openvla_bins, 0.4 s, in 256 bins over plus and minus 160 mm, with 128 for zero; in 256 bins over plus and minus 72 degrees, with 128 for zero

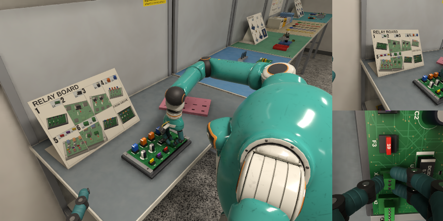R 28 134 903, -2 80 60, -79 -38 47, 6, tips 0 -11 144, 12 11 145, -12 12 146. L -216 174 355, -37 -45 81, 92 -26 28, 126, tips 0 75 145, 12 -74 147, -12 -74 147. Base. Camera 664, -1 -84 -55

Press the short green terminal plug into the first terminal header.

128 127 127 128 128 128 24 128 113 134 128 139 131 128 141 132 128 128 128 128 128 128 255 128 128 128 128 128 128 128 128 128 128 128 128
